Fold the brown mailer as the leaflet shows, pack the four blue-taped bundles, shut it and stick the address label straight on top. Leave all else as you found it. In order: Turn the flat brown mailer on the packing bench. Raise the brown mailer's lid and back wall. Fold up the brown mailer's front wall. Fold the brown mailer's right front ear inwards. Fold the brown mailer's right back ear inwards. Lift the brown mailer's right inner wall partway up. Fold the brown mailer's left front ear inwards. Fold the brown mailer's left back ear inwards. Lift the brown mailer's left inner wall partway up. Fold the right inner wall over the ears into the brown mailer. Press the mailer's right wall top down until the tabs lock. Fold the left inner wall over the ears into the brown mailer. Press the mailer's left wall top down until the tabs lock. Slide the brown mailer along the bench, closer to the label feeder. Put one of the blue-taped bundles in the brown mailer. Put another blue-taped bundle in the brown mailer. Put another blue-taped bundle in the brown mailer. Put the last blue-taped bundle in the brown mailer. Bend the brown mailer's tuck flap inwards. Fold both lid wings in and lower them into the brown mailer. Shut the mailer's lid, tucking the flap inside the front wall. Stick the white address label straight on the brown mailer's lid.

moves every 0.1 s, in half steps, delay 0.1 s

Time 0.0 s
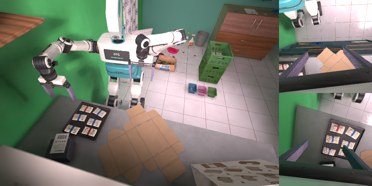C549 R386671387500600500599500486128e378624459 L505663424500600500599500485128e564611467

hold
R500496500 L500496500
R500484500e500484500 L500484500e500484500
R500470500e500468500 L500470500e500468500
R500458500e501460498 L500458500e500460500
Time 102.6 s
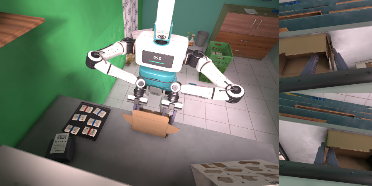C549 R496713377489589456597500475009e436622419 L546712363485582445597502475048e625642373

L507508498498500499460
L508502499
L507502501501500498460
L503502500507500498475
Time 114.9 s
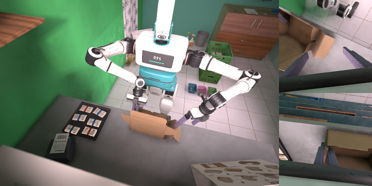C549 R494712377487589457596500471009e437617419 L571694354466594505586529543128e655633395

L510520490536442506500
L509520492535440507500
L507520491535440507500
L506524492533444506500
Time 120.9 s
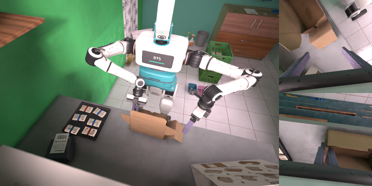C549 R494712377487589457596500472009e437617419 L577687350479597488573524564098e657631398

L525506494479562519460
L525504494481562518460
L525504494481564518460
L525506494479564519460
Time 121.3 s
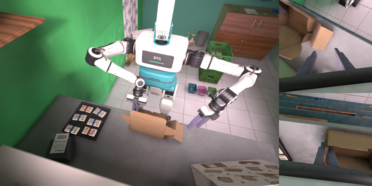C549 R494712377487589457596500472009e437617419 L582688349459590489588543519045e664634410

L525506494481558518463
L515502497487536510500
hold
hold
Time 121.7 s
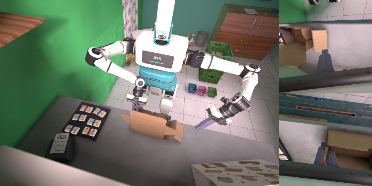C549 R494712377487589457596500472009e437617419 L587689347446584495584552484000e666635413

hold
L485542503504510501500
L469584506509520502500
L467598507509522502500e474504449
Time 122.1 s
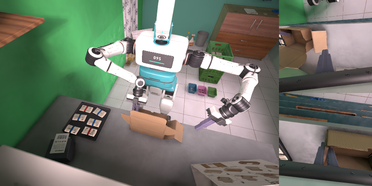C549 R494712377487589457596500472009e437617419 L584696348446584500583553481000e664636408

L472590506509518502500e473506450
L481576505509512502500e475510460
L489560501507506501500e481512472
L490534503
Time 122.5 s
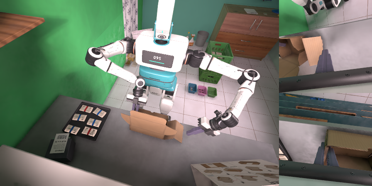C549 R494712377487589457596500472009e437617419 L579714349446583512579556475000e658638399

L485512506
L479500507
L481498505499498502500
L488492503499498507500
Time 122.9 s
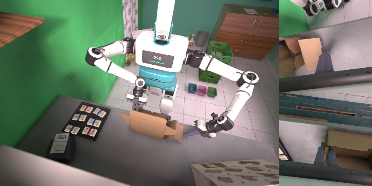C549 R494712377487589457596500472009e437617419 L575717350446583513579556475000e657638398

L494486501500500513500
L494484501499500514500e509514515
Re500502500 L497482500499498514500e513530523
L499480502500498513500e511538524
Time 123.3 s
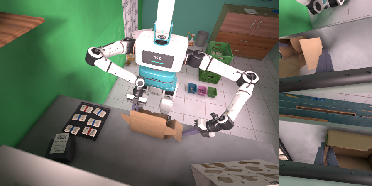C549 R494712377487589457596500472009e437617419 L573714351438578512574563475000e659642401

L500480500499498512500e510534523
L497478500497498510500e508532522
L496472502497498510500e508524522
L493470502497498510500e508514519
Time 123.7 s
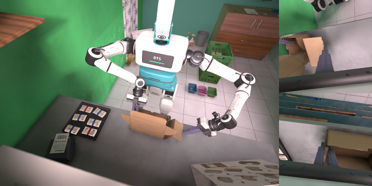C549 R494712377487589457596500472009e437617419 L573709351432572510569568476000e661648406

L489468501495498509500e507500513
L486468502495498506500
L485468503496498505500
L483470505496498502516
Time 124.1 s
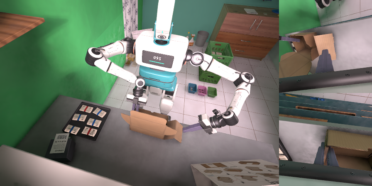C549 R494712377487589457596500472009e437617419 L571703352428569507565571475000e663647408

L486476504494498501500
L486482504493498499532
L488488503494498498500
L490492503497498498540
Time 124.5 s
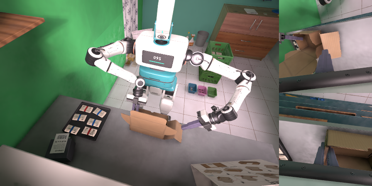C549 R494712377487589457596500472009e437617419 L567698353428569503566570472012e664645409

L493494502499498494525
L493496502499500492522
L493498502498500493500
L493500502498500496500
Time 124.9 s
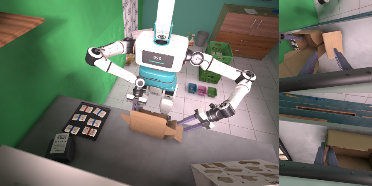C549 R494712377487589457596500472009e437617419 L566696353431572501569567472064e663645408

L494500501
L497500500
hold
hold
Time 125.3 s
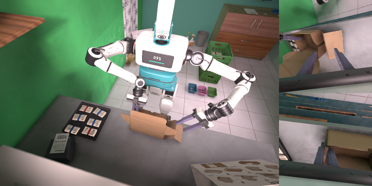C549 R494712377487589457596500472009e437617419 L565696353432573501570566472064e663646408

L532496492501500498460
L559492483503502500460
L565496482506502502460
L556506483506502502460
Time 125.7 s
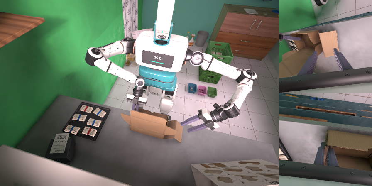C549 R494712377487589457596500472009e437617419 L575696351432573503570566473038e664643410

R500500500500500497500 L534520489504502501462
R500500500498500496500 L514530496504502501500e494530495
R499500502498500496500 L504534498e491552498
R499498502498500493500 L506540499502502501500e489564504
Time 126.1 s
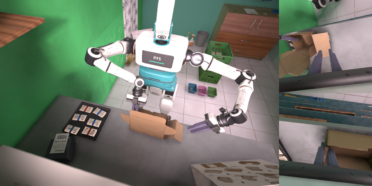C549 R494712377489589456596498472009e435618420 L580701349431572506568568474004e663648410

R498498499497500490500 L503552500503500502500e482578506
R497500500497500490500 L496562502e474590507
R497500500496500489500 L496542502e481560508
R497498500496500489500 L497514500
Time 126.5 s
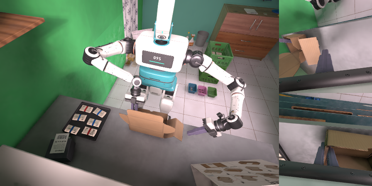C549 R493712377496589454595490472009e430619424 L580712349430571508567570475000e659664412

L500500500
hold
hold
L486500504505498504500
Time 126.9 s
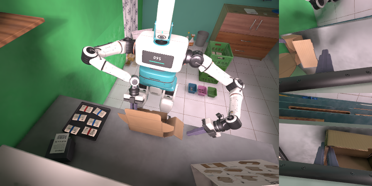C549 R493712377498588453595487472009e429619425 L580712349430571507568569475000e659664412

L470498509511494509500
L464498510513492510500
L466498511511492509500
R500500500498500499500 L466500511511492509500
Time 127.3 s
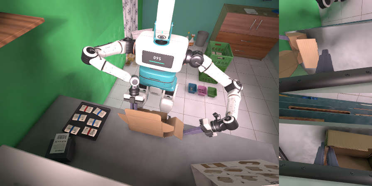C549 R493712377498588453595488472009e429619425 L573712351425566509564575484000e658668412

L469500511511494509500
R502500501502500504500 L481500505508496506500
R503500500504500508500
R504500498503500510500 L500500500
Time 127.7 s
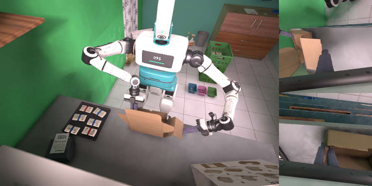C549 R493712377495589454595491472009e431619424 L568712353422562510561579491000e656670412

R503500500501500511500 L500496500
R501498498501500511500 L499484502
R501498498503500510500 L496470502498500499500
R501500498 L493464502496502499500
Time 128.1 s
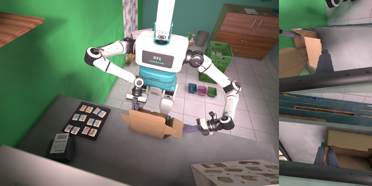C549 R494712377488589456596499472009e436617420 L568709353422562510561578490000e657669412

R501500498500500503500 L490462503494502498500
L488464503494502498500
L486466504491502498500
L483466505490504497500
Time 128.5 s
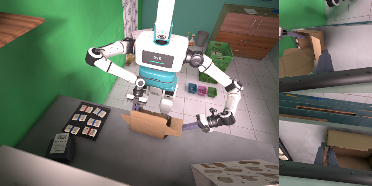C549 R494712377487589456596500472009e437617419 L565701354424564508563577485000e658665411

L483468505490504497500
L490482503494502498500
L497494500497502500500
hold
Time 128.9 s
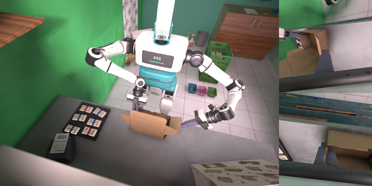C549 R494712377487589456596500472009e437617419 L563696354425566506564574480000e658664410

hold
L503502500491502498524
L505502497484504495540
L507502498488504493540
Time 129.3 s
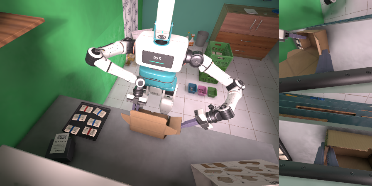C549 R494712377487589456596500472009e437617419 L564697354426567503564572474000e659663411

L505502497495500491540
L501500498497498490540
L496496502498498493530
L477494510498500496500
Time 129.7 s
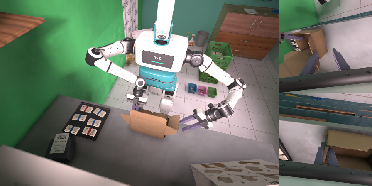C549 R494712377487589456596500472009e437617419 L564696354430572501569567472064e659662409

L458492518
L448494520
L448496520
L448502520
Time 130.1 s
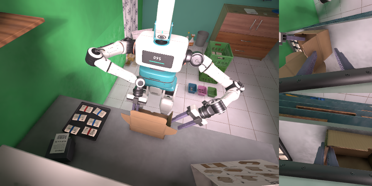C549 R494712377487589456596500472009e437617419 L554695358431572500569566472064e655665405

L448510517498500499500
L450520514494498498500
L458526515488496496484
L475522509483492486500
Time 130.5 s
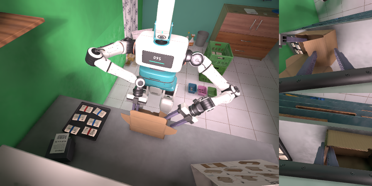C549 R494712377487589456596500472009e437617419 L543699361433574496571563470064e650671402

L493516502477490474500
L501512498474490469500
L502512497474490469500
L505516497475490470500
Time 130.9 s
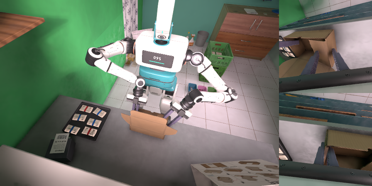C549 R494712377487589456596500472009e437617419 L542702361451584476585540466048e643672396

L505518497475488470500
L505522497475488470500
L504524495475490470500
L504526495479492475500e453514478
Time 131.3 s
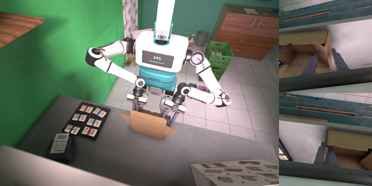C549 R494712377487589457596500471009e437617419 L543706361473585456594514468048e631677390

L502526497482494484500e472500483
L501528498486496489500e486492486
L503528500491498493460e492490488
L506520499497498495460e500488490
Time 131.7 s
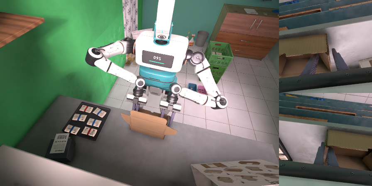C549 R494712377487589456596500472009e437617419 L543712360482582445596501471048e627676386

L507508498500500497460e506484492
L507500498500500500500e509482495
R499500502 L507500498e508484496
L510498497505498497471
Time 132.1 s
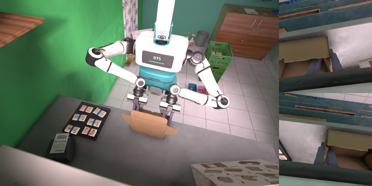C549 R495712377488589456596499472009e437617419 L544713360484582445596500471024e628673385

R493504502502500501513 L505496497510500497500
L504496498511500499500
L504496498514498498500
L501496498514498498500
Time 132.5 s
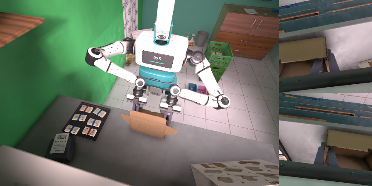C549 R494712377489590457596499472009e436617420 L545713360486586451596499471014e628671383

R494502501 L500496500514500498500
hold
L500498500504500501500
hold
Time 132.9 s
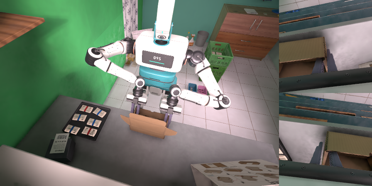C549 R494712377487589457596500472022e437617419 L545713360487589457596500471008e627670383

hold
hold
hold
hold
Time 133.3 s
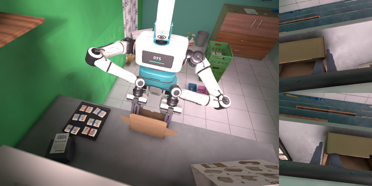C549 R494712377487589457596500472022e437617419 L545713360487589457596500471008e627670383

hold
R500464497506498489500
R498430496511496480500
R498416496513496477500
